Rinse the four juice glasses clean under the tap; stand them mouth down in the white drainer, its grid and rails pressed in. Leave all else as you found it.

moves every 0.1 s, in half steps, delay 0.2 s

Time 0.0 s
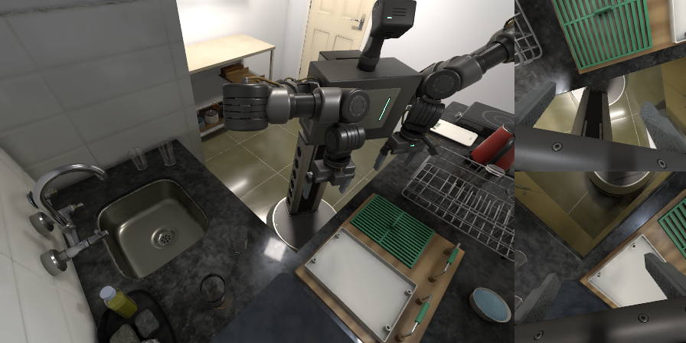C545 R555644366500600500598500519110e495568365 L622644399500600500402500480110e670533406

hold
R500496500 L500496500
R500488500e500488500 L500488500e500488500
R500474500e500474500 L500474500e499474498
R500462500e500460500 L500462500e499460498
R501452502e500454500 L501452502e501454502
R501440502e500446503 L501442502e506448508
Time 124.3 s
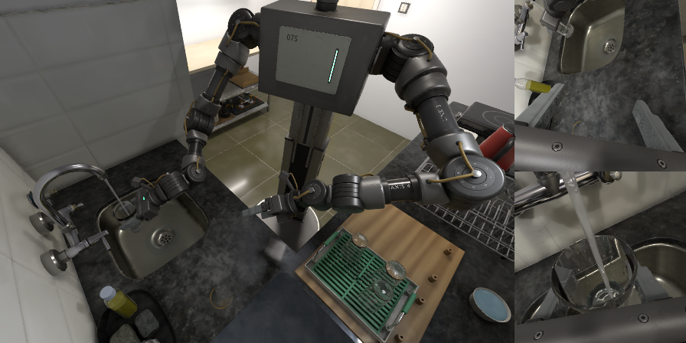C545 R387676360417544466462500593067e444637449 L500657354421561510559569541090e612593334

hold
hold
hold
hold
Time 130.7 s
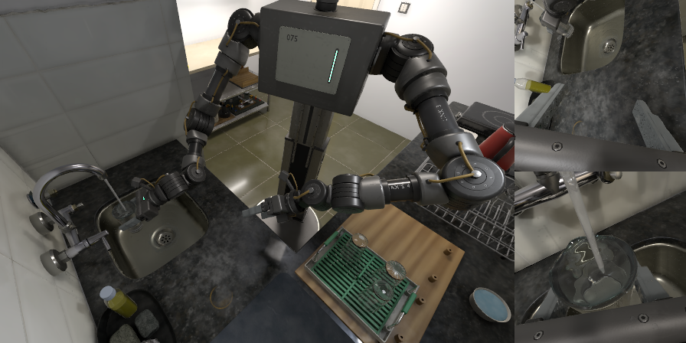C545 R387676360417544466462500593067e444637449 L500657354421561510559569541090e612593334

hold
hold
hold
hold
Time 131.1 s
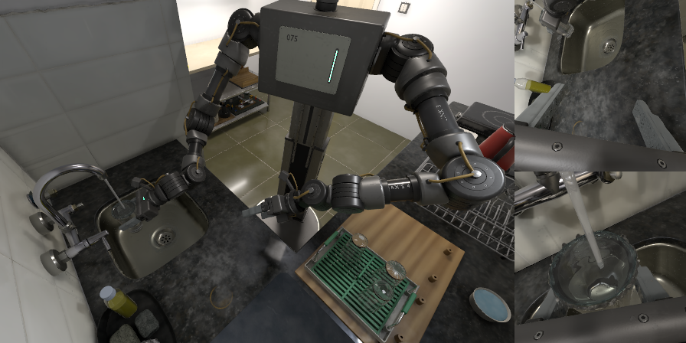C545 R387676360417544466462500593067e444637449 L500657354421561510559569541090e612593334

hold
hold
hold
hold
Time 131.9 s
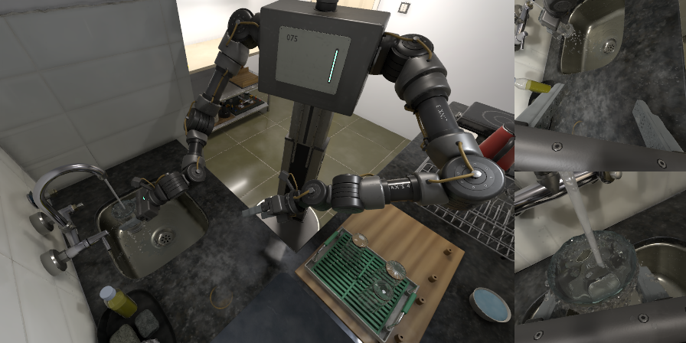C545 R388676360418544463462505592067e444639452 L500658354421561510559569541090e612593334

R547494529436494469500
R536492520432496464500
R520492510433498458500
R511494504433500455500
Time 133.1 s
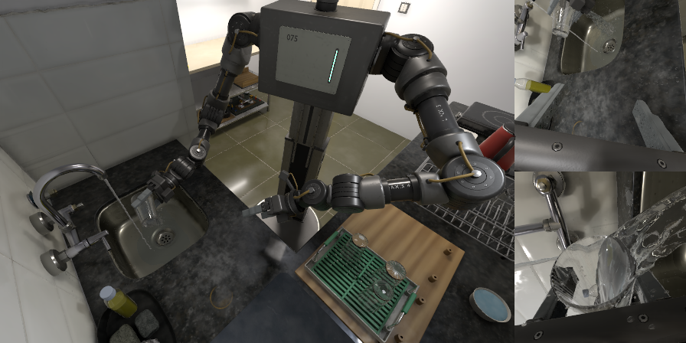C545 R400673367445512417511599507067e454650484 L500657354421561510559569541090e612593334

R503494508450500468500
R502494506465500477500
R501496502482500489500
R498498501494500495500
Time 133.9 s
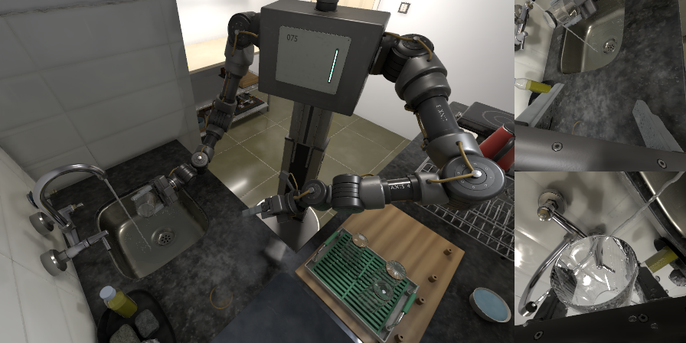C545 R401672368446490416539585465067e462652480 L500657354421561510559569541090e612593334

hold
hold
hold
hold
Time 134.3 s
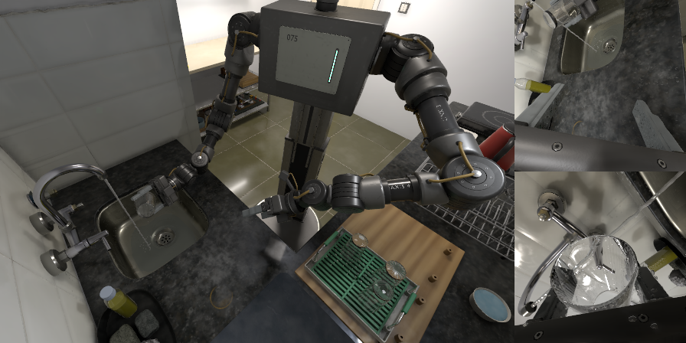C545 R401672368446490416539585465067e462652480 L500657354421561510559569541090e612593334

R520494500502494499500
R544488499502484496500
R583478497507470492500
R614472494509458488500
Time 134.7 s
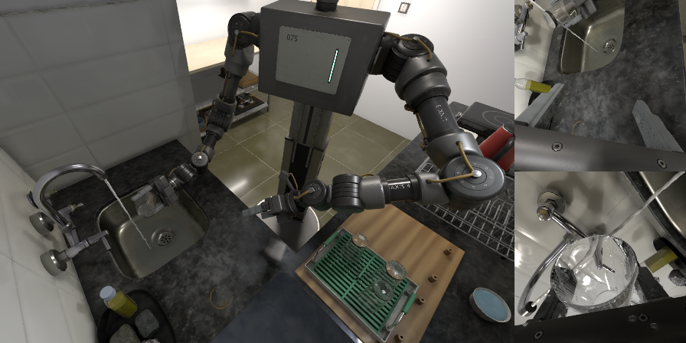C545 R403671368448491415540586467067e461652483 L500658354421561510559569541090e612593334

R640474489509448486500
R652480485511444484500
R657490478511440484500
R655498472511440484500
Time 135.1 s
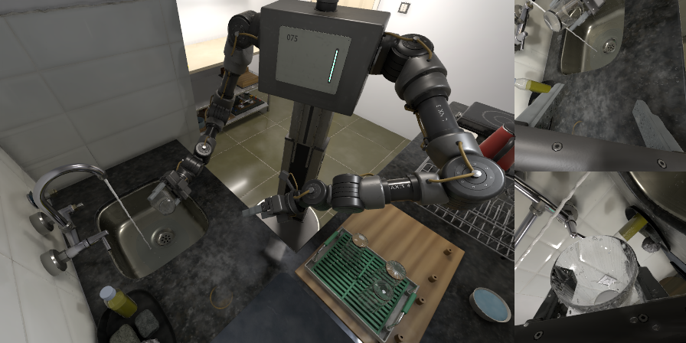C545 R426667367474500403554583486067e456650494 L500657355421561510559569541090e612593334

R652508465509438483500
R650518459509438483500
R645530452507440482500
R635534450506444485500
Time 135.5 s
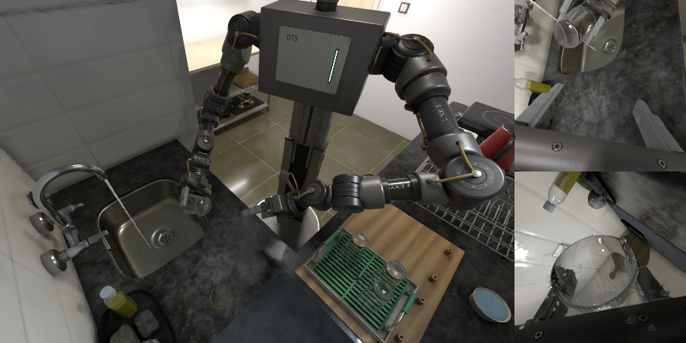C545 R456667361515508401562577515067e449647489 L500657354421561510559569541090e612593334

R620518456506456488500
R597494466504472492500
R577476482502486496500
R558466491500494497500
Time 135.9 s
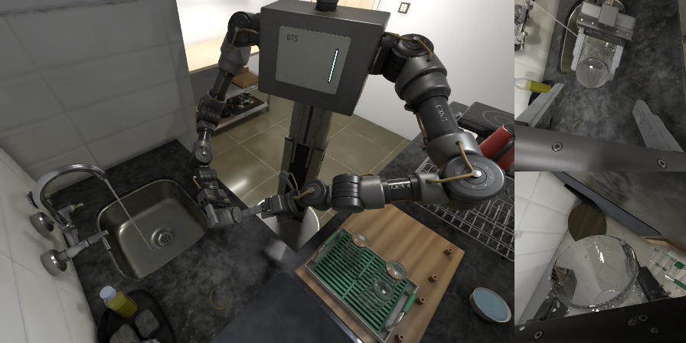C545 R481672352547509412560570539067e449646473 L500658354421561510559569541090e612593334

R542466496
R532472496 L501500502500500500460
R518484497 L500500500500500500460
R509492498 L500500500500500500460
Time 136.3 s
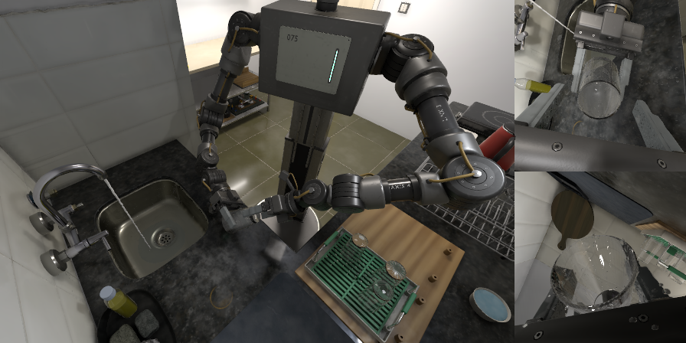C545 R492667350551508414559569542067e451647471 L500657354421561510559569541090e612593334

L500500500500500500460
L500500500500500500460
L501500502500500500490
L501502502499500498490
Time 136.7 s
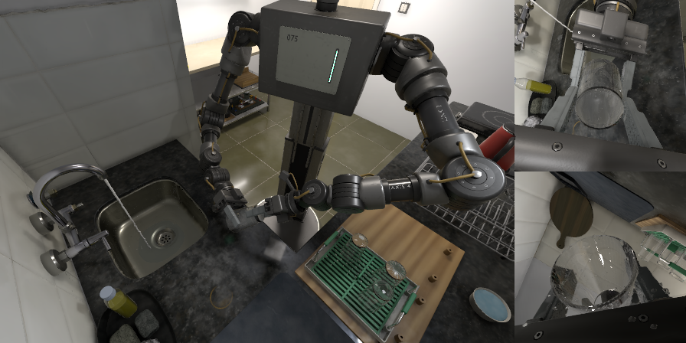C545 R494665349551508414559569542067e452648471 L500657354421561510559569541056e613593334

L501502502499500498490
hold
hold
hold
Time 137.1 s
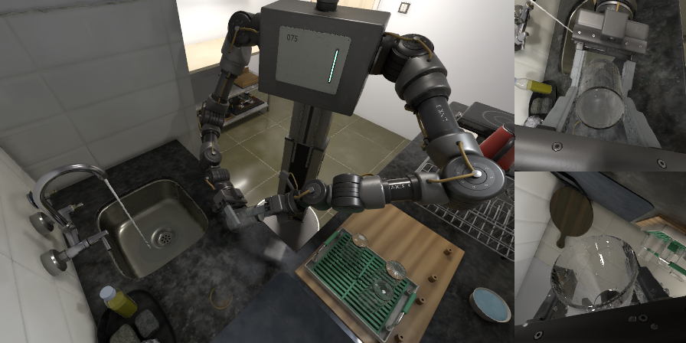C545 R494665349551508415559569542067e452648471 L500657354421561510559570541056e613593334

hold
R499498498500500500530
hold
hold
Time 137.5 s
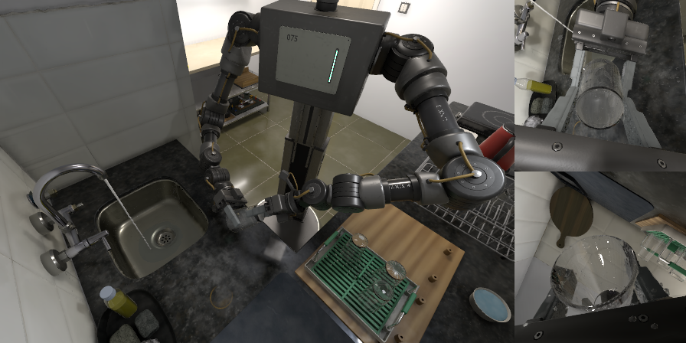C545 R494665349551508415559569542067e452648471 L500657354421561510559570541056e613593334

hold
hold
hold
R497500510
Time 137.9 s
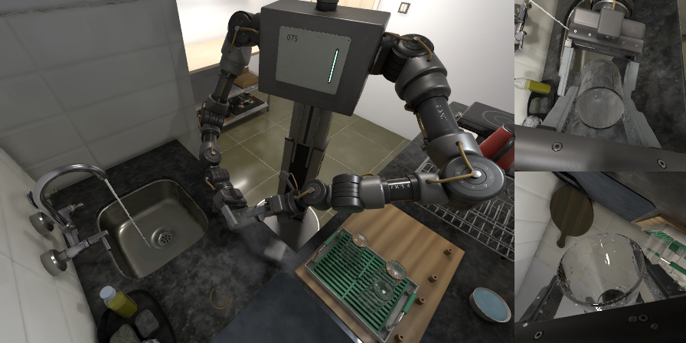C545 R494665349551508415559569542096e452648471 L500658355422562510560569541056e612593334

R488498524
R474498545
R460494566
R448492577501502502460 L506494498499500498500
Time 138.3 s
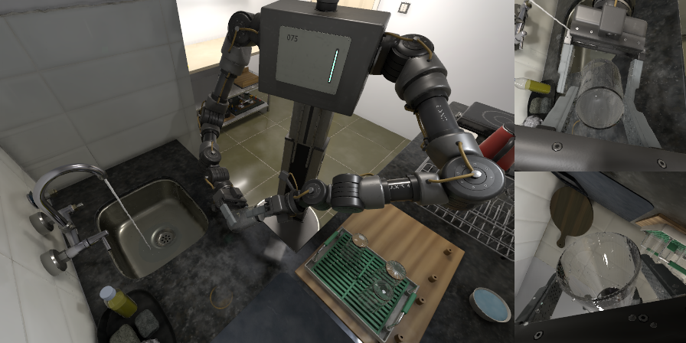C545 R493665352551508414559569542097e450647475 L500658354422562510560569541056e612593334

R439492579502504503460 L521488494497498492500
R435496540506510511460 L548476484491498484500
R435502464511520524460 L581464474485496474500
R432506401517532535460 L608454460482496463500e541398481
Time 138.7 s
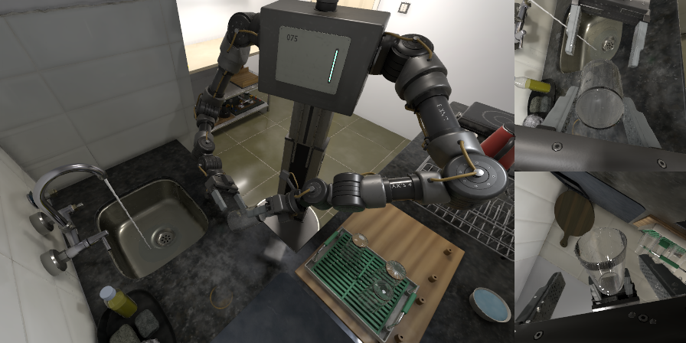C545 R482664367549511414559569542084e443644489 L503656354424564508562568540056e614589333

R426508373520540543473 L625452452480494457500e533382485
R413506380520544545500 L631458448480494455500e530382490
R397502395518548549500 L634462451484494452500
R379496414514552552500 L640470449486494448500
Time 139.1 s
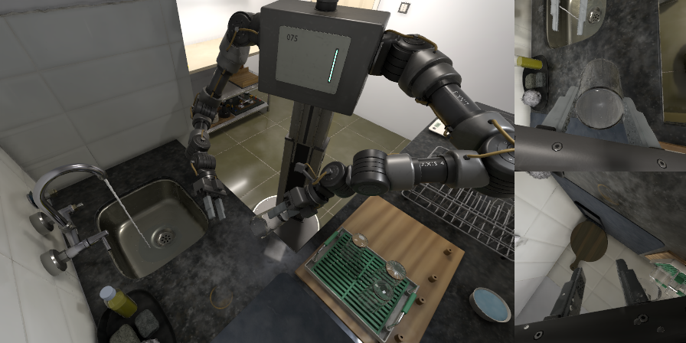C545 R468665348525529408550578538035e444644473 L524648346441581497576556534056e622568330

R371494437512554551500 L640488446490492447500
R364490460507554552500 L633514441498492448500e508456504
R355484482504554555500 L618548440511492452500e490488500
R351480506498552554500 L594578448518492458500e476520495
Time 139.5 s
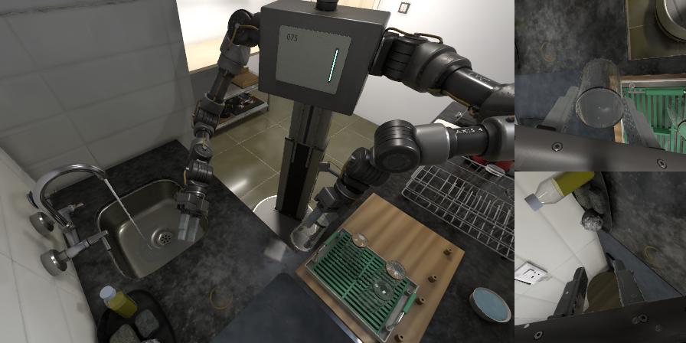C545 R444664333481538410533589531035e449643458 L551644336472595487589531534056e626554331

R351480526496550551500 L562598463520492470500e467548493
R371480536494542542500 L533592477515494481500e468554491
R407482533496530531500 L516572491e476544495
R448488524496518518500 L506546498
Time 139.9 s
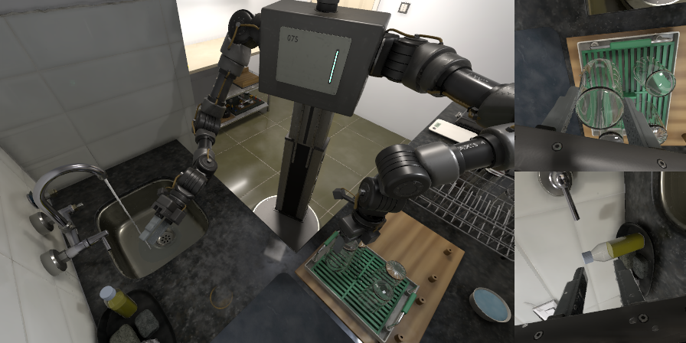C545 R415660334441524423509597523035e450641451 L567659326497600498591503540056e621561329

R479492511497508510500
L501504502
hold
hold
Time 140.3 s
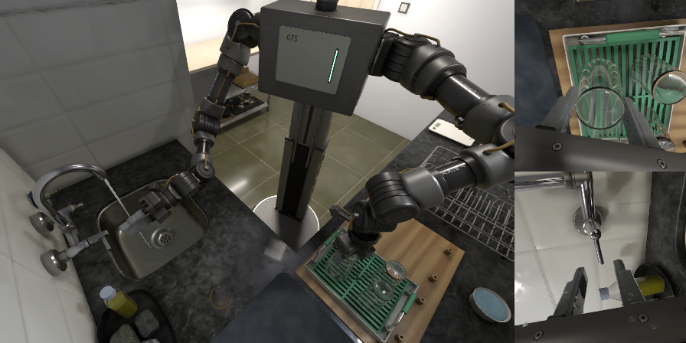C545 R406658338431515429500598521035e450641450 L568667325500600500591500541056e619565329

R498500501
hold
L501502502
L501510502
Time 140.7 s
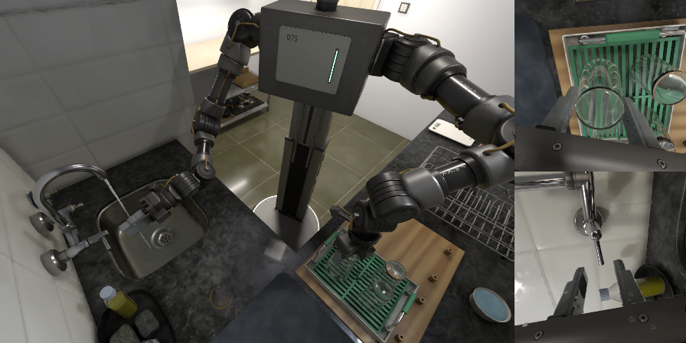C545 R406658338431515429500598520035e450641449 L568668325500600500591500541056e619565329

L500518500
L500522500
L500524500
L500524500
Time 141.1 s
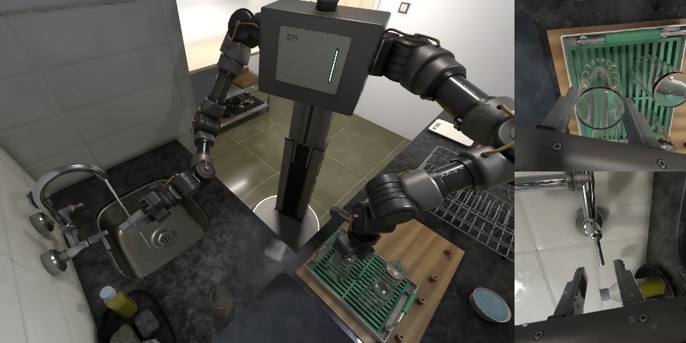C545 R406658338431515429500598520035e450641450 L568670325500600500591500541056e619566329

L500518500500500500526
L500510500
hold
hold
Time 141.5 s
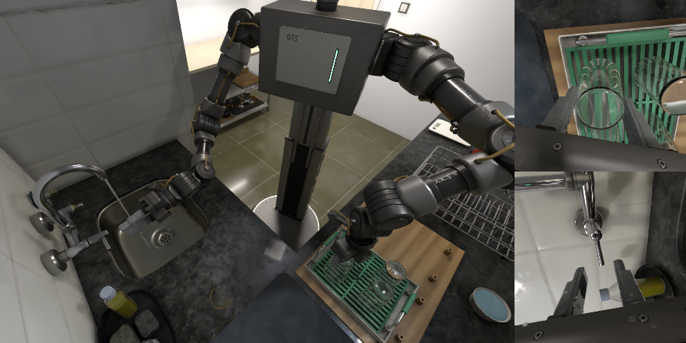C545 R406658338431515429500598520035e450641450 L568673325499600500591501541059e618569329

hold
hold
hold
hold
